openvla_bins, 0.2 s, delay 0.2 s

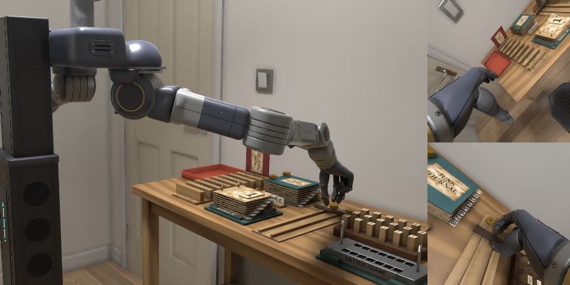R 345 167 1374, 0 98 20, 77 -12 63, 28, tips 15 25 124, 24 69 126, 6 69 125, -10 40 66, -22 39 59. L -269 -103 1592, -12 99 10, -92 -7 -39, 96, tips 15 12 123, 21 -106 124, 4 -106 125, -13 -107 122, -28 -104 102. Base. Camera 443, 2 -98 -18

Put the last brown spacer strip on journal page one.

128 136 130 127 130 127 75 128 128 128 128 128 128 128 128 128 128 128 128 128 128 128 128 128 128 128 128 128 255 128 128 128 128 128 128 128 128 128 128 128 128 128 128 128 128 128 128
